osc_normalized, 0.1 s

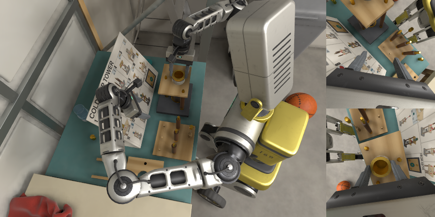R 373 -78 231, -8 24 -97, 95 32 0, 56. L 414 144 227, -25 -39 -88, -84 55 0, 76. Base. Camera 112 405 971, 28 -36 -89, -85 -53 -5

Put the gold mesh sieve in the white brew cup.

[0.000, 0.000, -0.012, 0.000, 0.000, 0.000, 0.16, 0.000, 0.000, 0.000, 0.000, 0.000, 0.000, -0.38, 0.000, 0.000, 0.000]
